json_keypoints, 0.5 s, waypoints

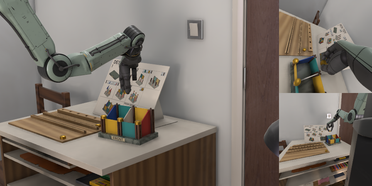R 504 382 196, 0 0 -100, -10 99 0, 16, tips 20 39 149, 31 75 150, 8 73 150, -14 51 67. Base. Camera 451 -1491 581, 6 98 -21, 100 -6 -4
{"arm": {"points": [503.8, 381.8, 315.7, 506.1, 364.5, 195.6, 502.6, 400.1, 195.8], "thumb": [19.8, 38.9, 148.6], "index": [31.2, 74.9, 149.6], "middle": [7.8, 72.9, 149.8], "ring": [-13.6, 51.4, 67.1]}, "base": [0.0, 0.0, 0.000]}

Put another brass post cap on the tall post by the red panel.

{"arm": {"points": [582.6, 318.1, 291.1, 582.3, 308.1, 171.1, 585.2, 328.8, 171.1], "thumb": [21.0, 56.9, 142.8], "index": [29.6, 66.2, 146.9], "middle": [8.0, 64.2, 146.6], "ring": [-13.6, 51.5, 67.0]}, "base": [-0.2, 0.0, 0.000]}
